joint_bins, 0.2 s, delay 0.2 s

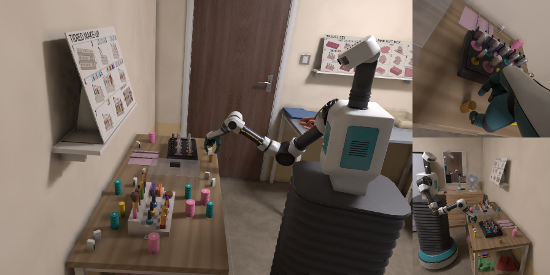R joints 28 21 93 21 -80 1, 571 -355 71, 0 0 -100, 100 0 0, 19, tips 15 23 125, 15 71 125, 7 43 74, -10 40 66, -22 39 60. Torso joints 312. Base. Camera 315 1060 751, 19 -90 -39, -97 -23 8

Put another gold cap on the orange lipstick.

126 127 123 127 135 126 50 128 128 128 128 128 128 128 128 128 128 128 128 128 128 128 128 128 128 128
